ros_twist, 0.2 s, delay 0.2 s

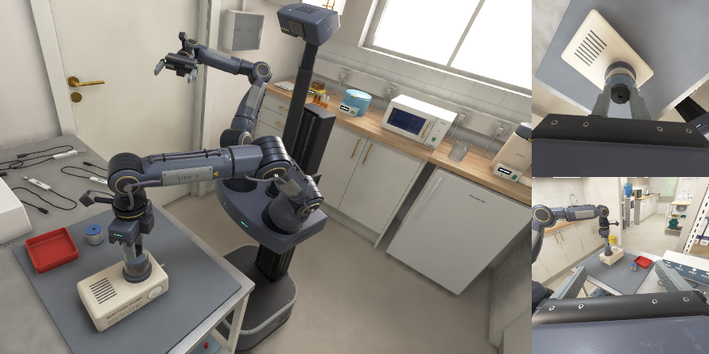R 270 -359 420, 68 70 -22, 72 -69 4, 110. L 608 136 171, 0 0 -100, -72 -70 0, 29. Base. Camera 750 635 755, -62 -56 -55, -75 64 18

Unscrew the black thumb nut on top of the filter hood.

right_twist: {linear: {x: -0.002, y: 0.001, z: 0.001}, angular: {x: 0.00, y: 0.00, z: 0.00}}
right_gripper: {position: 0.110}
left_twist: {linear: {x: 0.000, y: 0.000, z: 0.000}, angular: {x: 0.00, y: 0.00, z: 0.00}}
left_gripper: {position: 0.040}
cmd_vel: {linear: {x: 0.000, y: 0.000}, angular: {z: 0.00}}
